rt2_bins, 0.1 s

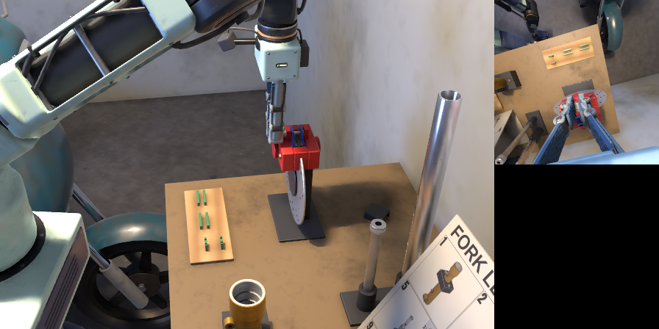R 405 -353 212, 0 0 -100, 98 21 0, 10. Base. Camera -498 -380 810, 80 7 -60, 8 -100 -1

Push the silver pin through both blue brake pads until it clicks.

0 128 130 128 128 128 128 255 128 128 128
